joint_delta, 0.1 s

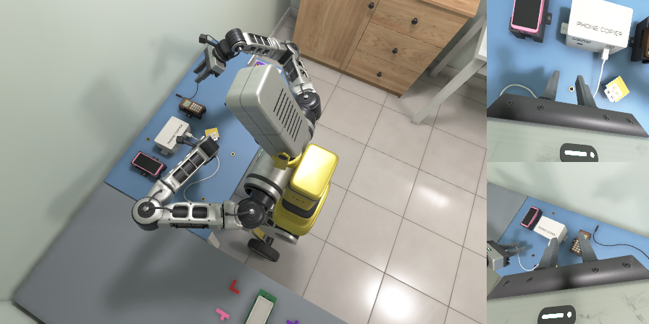R joints 71 53 -40 116 -98 80 19, 483 -162 255, 55 49 -67, 63 -78 -6, 37. L joints 98 34 -99 133 -118 87 100, 388 83 89, 51 -1 -86, -3 -100 0, 32. Torso joints 318. Base. Camera -25 397 1151, 18 -34 -92, -88 -48 0

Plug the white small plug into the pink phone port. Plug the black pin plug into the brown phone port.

R501467446483389511583492 L515591516510609471391500 T499 B500500500
